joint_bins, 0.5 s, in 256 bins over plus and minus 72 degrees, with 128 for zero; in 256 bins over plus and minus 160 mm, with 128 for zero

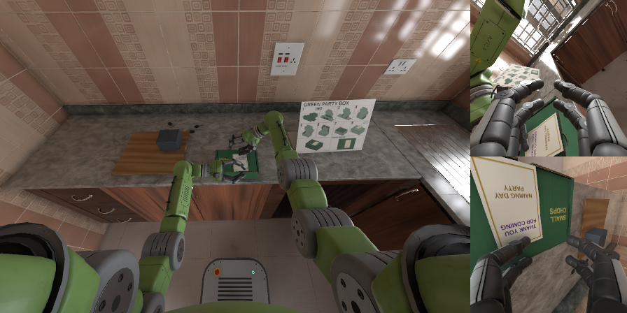R joints -3 41 28 19 74 -104 -57, 665 -3 987, 1 67 -75, 0 75 67, 55, tips 18 -35 146, 18 36 146, -18 36 146, -18 -36 146. L joints 2 -16 57 48 114 -105 -16, 497 -32 1026, 9 -98 -16, -68 5 -73, 15, tips 18 15 146, 18 -15 147, -18 -15 147, -18 15 146. Torso joints 792. Base. Head 0 52. Camera 107 0 1632, 62 0 -79, 0 -100 0

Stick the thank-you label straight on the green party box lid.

128 132 124 127 127 132 127 133 128 127 128 128 128 128 128 128 128 128 128 128 144 130 132 124 143 99 142 99 128 144 128 128 112 128 128 112 128 128 144 128 128 128 128 128 128 128
